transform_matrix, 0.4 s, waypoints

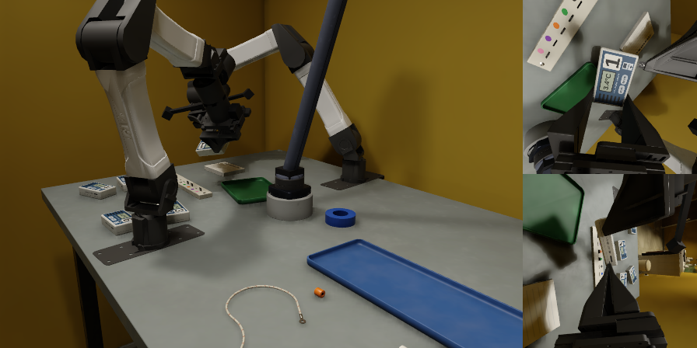R 312 -16 135, -41 71 -57, -7 60 80, 0. L 242 11 124, 20 -54 -82, 39 -72 57, 50. Camera -649 635 346, 73 -63 -27, -65 -76 -1
right matrix: -0.911 -0.065 -0.406 0.312 -0.361 0.602 0.712 -0.016 0.198 0.795 -0.573 0.135; gripper: 0.000
left matrix: 0.900 0.388 0.200 0.242 0.432 -0.725 -0.537 0.011 -0.063 0.570 -0.819 0.124; gripper: 0.050

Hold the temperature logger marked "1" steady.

right matrix: -0.907 -0.077 -0.414 0.309 -0.374 0.600 0.707 -0.013 0.194 0.797 -0.573 0.134
left matrix: 0.894 0.401 0.200 0.242 0.442 -0.718 -0.537 0.011 -0.072 0.569 -0.819 0.124; gripper: 0.040
